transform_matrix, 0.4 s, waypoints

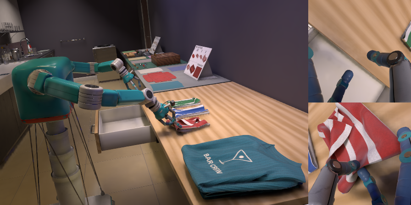R 638 -303 848, 63 16 -76, -74 -18 -65, 0, tips 0 -8 122, 75 0 122, 0 5 118, -75 0 122. L 526 298 908, 53 -1 -85, 85 1 53, 36, tips 0 25 123, 96 0 109, 0 -24 123, -95 0 110. Base. Camera 369 -1601 1357, 13 95 -29, 98 -17 -11
right matrix: 0.238 -0.741 0.628 0.638 -0.971 -0.179 0.157 -0.303 -0.004 -0.647 -0.763 0.848; gripper: 0.000; thumb: 0.000 -0.008 0.122; index: 0.075 0.000 0.122; middle: 0.000 0.005 0.118; ring: -0.075 0.000 0.122
left matrix: -0.005 0.847 0.532 0.526 1.000 0.010 -0.007 0.298 -0.011 0.532 -0.847 0.908; gripper: 0.036; thumb: 0.000 0.025 0.123; index: 0.096 0.000 0.109; middle: 0.000 -0.024 0.123; ring: -0.095 0.000 0.110
base: 0.000 0.000 0.000

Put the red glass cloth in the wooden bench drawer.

right matrix: 0.198 -0.919 0.341 0.693 -0.980 -0.183 0.077 -0.289 -0.009 -0.350 -0.937 0.994; thumb: 0.000 0.016 0.101; middle: 0.000 -0.024 0.092
left gripper: 0.035; ring: -0.097 0.000 0.108
